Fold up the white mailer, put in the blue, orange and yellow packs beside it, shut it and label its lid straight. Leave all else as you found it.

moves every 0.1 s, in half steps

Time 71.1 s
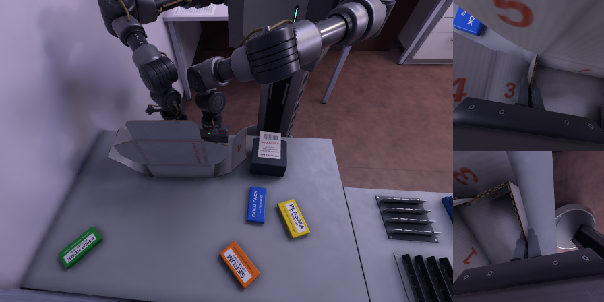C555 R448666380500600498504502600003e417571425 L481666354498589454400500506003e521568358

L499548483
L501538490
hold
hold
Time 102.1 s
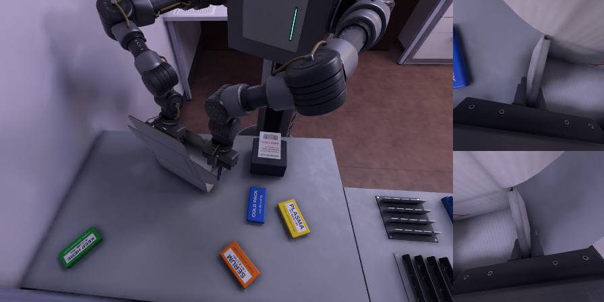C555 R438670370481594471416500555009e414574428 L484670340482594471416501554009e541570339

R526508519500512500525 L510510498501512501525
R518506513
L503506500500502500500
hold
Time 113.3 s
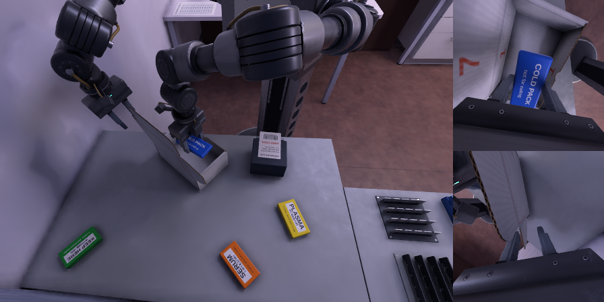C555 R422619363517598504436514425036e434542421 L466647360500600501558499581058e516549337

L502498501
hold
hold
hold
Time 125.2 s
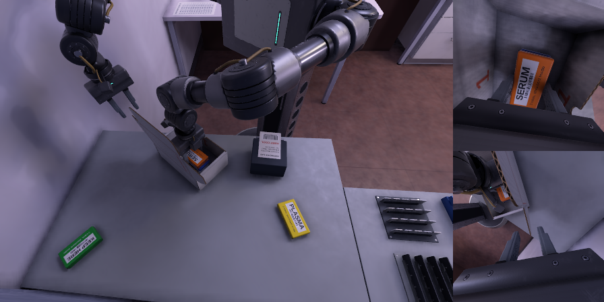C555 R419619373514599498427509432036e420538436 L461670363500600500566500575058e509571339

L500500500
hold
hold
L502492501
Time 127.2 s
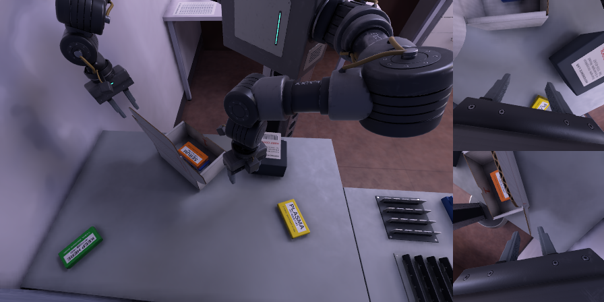C555 R419619373514599498427509432036e420538436 L510647329500600500587500550073e563553311

L590500436500516500500
L590498436500518500500
L590500436498518499500
L589500437499516497500
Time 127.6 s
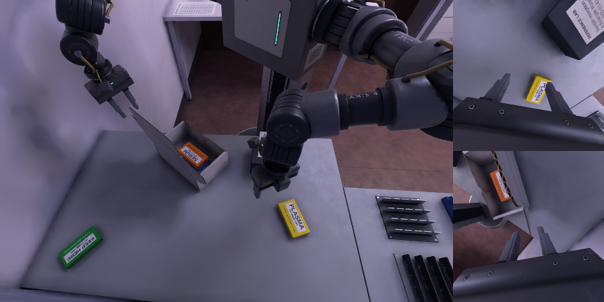C555 R419619373514599498427509432036e420538436 L528647316499600500592501539073e584554310

L587508436499516497500
L581520442500518500500
L557552458e546530502
L530576479
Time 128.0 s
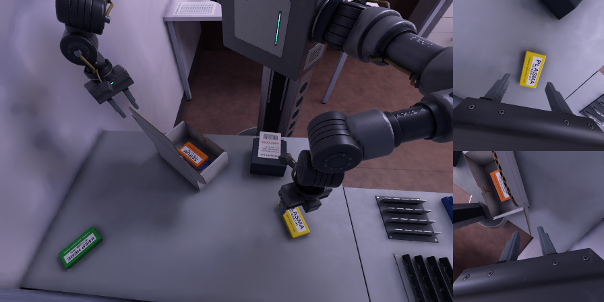C555 R419619373514599498427509432036e420538436 L543652305499600500596501529073e599559311

L510560492
L501526498
hold
hold
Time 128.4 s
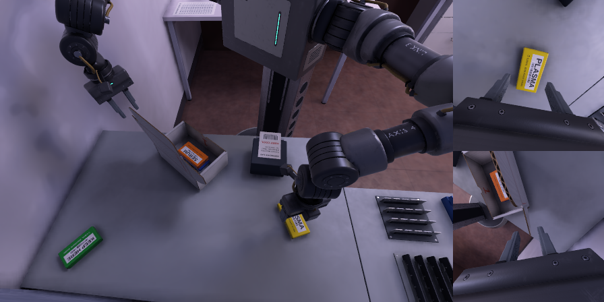C555 R419619373514599498427509432036e420538436 L544660304500600500596500529073e598562310

hold
hold
hold
hold
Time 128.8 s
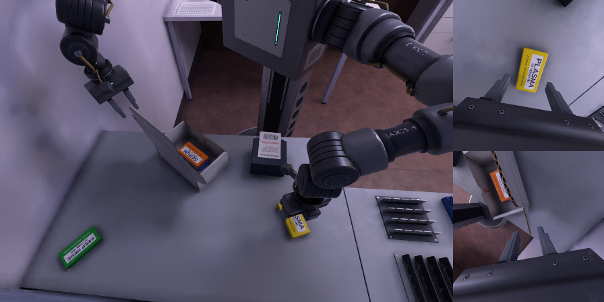C555 R419619373514599498427509432036e420538436 L545659304500600500596500529073e598562310

L500498500
hold
hold
hold
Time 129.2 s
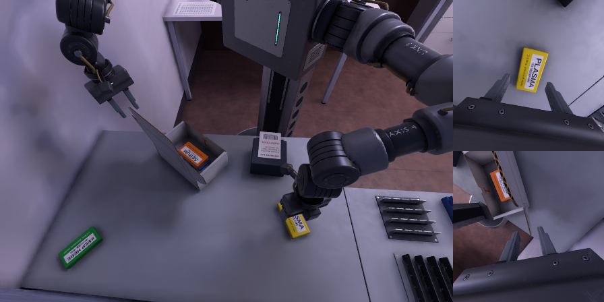C555 R419619373514599498427509432036e420538436 L545659303500600500596500529073e598562310

L502524504
L503548507
L506560506e499544494
L503552502
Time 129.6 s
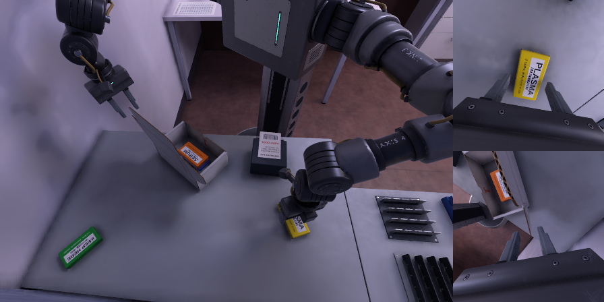C555 R419619373514599498427509432036e420538436 L545668304500600500596500529073e597567309

L502542501
L499532502
L500518500
L500506500
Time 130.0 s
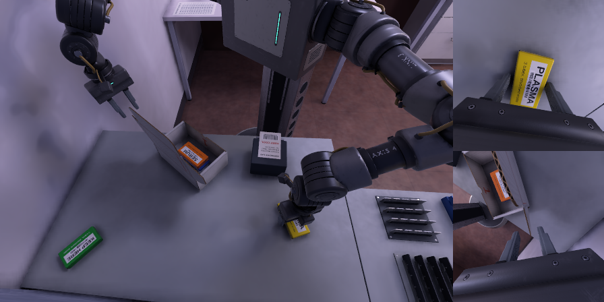C555 R419619373514599498427509432036e420538436 L545674304500600500596500529073e596572309

hold
L500500500500500500495
hold
hold
L499500502500500500495
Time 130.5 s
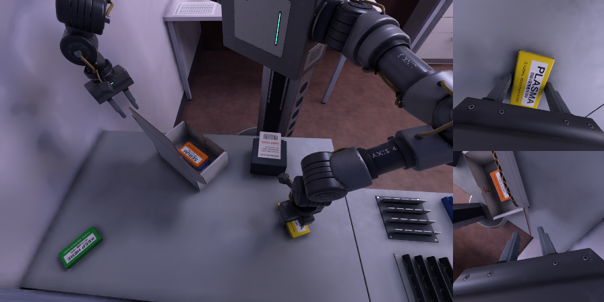C555 R419619373514599498427509432036e420538436 L545674304500600500596500529068e596572309

hold
L502500501500500500495
hold
L500498500500500500495
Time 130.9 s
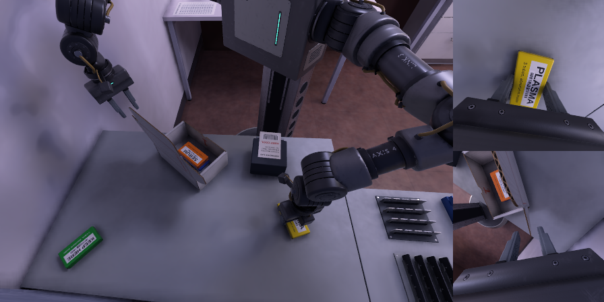C555 R419619373514599498427509432036e420538436 L545674304500600500596500529058e597572309

hold
hold
L500492500500500500505
L500458500
L500420500
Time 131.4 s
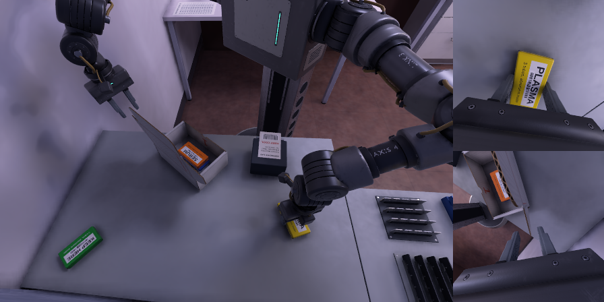C555 R419619373514599498427509432036e420538436 L545671304500600500596500529058e597570309

L499396502
L496394507
L473412521501494498500
L446436537501490498500
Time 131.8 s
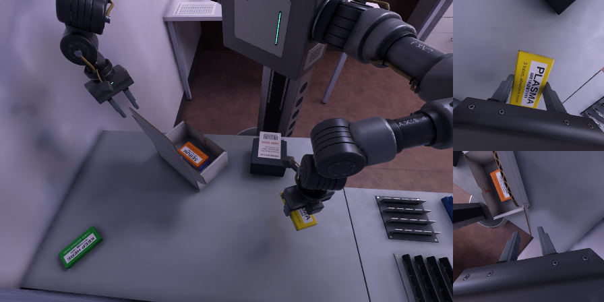C555 R419619373514599498427509432036e420538436 L543651306499600500595501530058e600561311

L421466555501486498500e420468492
L409486563500484500500e403476494
L404498567500482500500e394486495
L404500567500482500500e394492500
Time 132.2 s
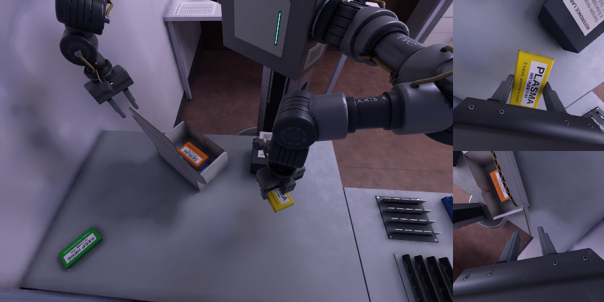C555 R419619373514599498427509432036e420538436 L526647317500600500592500540058e582556309

L406500568500482500500e390492507
L406500568499482502500e393494513
L404500567501482503500e393496521
L404500567502482501500
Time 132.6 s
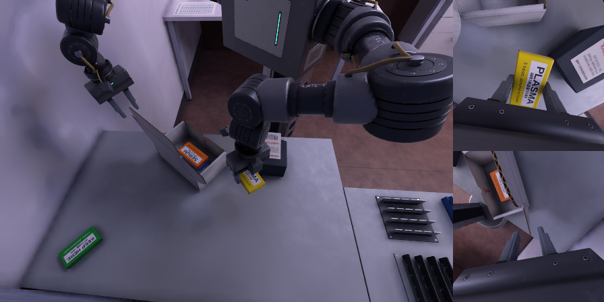C555 R419619373514599498427509432036e420538436 L507647331500600500586500552058e560555312

L404498567502482501500
L406500568500482500500e394490542
L407498567500484500500e394480552
L407498567499484502500e402486555
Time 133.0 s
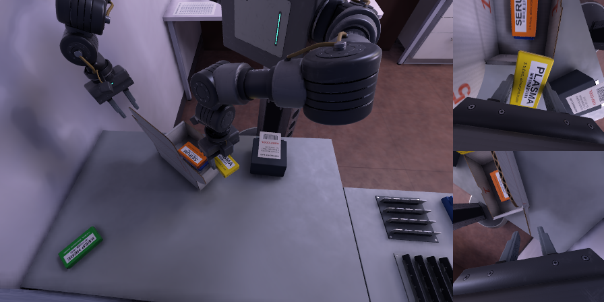C555 R419619373514599498427509432036e420538436 L488647345500600500579499562058e537553320

L407498567499482502500e408498556
L407500567500482500500
L407498567500482500500
L411500563499484502500
